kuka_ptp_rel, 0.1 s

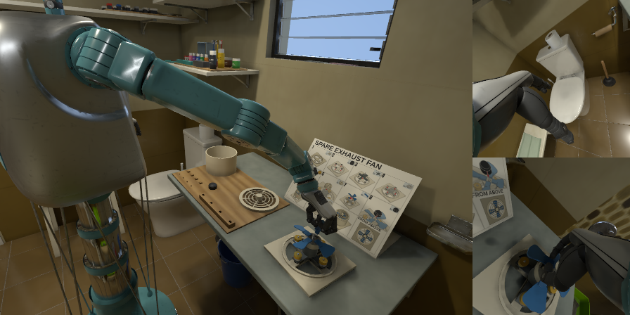R joints 60 46 -97 43 57 -67 120, 437 -586 107, 0 0 -100, -23 -97 0, 6, tips 18 31 107, 18 60 108, 7 45 63. L joints 16 78 -56 111 16 -48 90, 366 446 157, 0 0 -100, -91 -42 0, 96, tips 15 12 123, 21 -106 124, 4 -106 125. Torso joints 507. Base. Camera -194 -767 627, 69 59 -42, 66 -75 4

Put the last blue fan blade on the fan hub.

R: PTP_REL {A1 -0.13, A2 -0.15, A3 0.06, A4 -0.46, A5 0.07, A6 0.23, A7 -0.23}
R: GRIP(0.0)
